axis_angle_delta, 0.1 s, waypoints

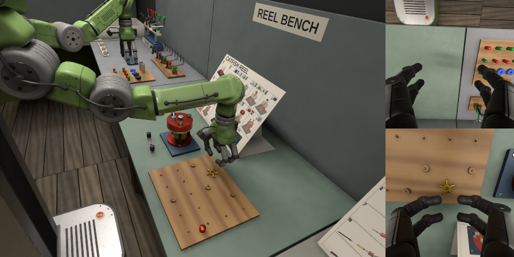R 579 -288 68, 0 0 -100, -7 100 0, 26, tips 18 -21 131, 18 21 131, -18 21 131, -18 -21 131. L 446 400 203, 0 0 -100, -1 100 0, 108, tips 18 62 147, 18 -62 146, -18 -62 147, -18 62 147. Base. Camera 229 -758 588, 38 73 -57, 90 -43 6

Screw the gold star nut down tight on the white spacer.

right position: 0.1 -0.3 -0.5; rotation: 0.01 0.05 1.00 2.6; gripper: 2.6; thumb: 0.0 -0.1 -0.1; index: 0.0 0.0 0.0; middle: 0.0 0.0 0.0; ring: 0.0 0.0 0.0
left position: 0.0 0.0 0.0; rotation: 0.16 -0.84 -0.52 0.4; gripper: 10.8; thumb: 0.1 0.0 0.0; index: 0.0 0.0 0.1; middle: 0.0 0.0 0.0; ring: 0.0 0.1 0.0
base: 0.0 0.0 0.0
